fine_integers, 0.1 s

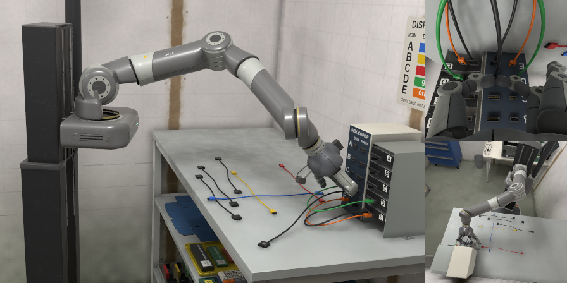R 829 -186 92, 64 20 -74, -29 96 0, 0, tips 0 -13 156, 30 110 169, 0 10 158, -30 107 170. Base. Camera 428 -1663 613, 0 97 -26, 100 1 5
82934,-18553,9167,-3559,23821,1436,0,0,-1347,15635,3034,11008,16877,0,972,15760,-3034,10670,16980,0,0,0

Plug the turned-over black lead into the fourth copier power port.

82184,-18884,9970,-3575,23853,1433,2399,0,-2522,15845,3034,11991,16128,0,2307,16047,-3034,12438,15743,-10,0,-4
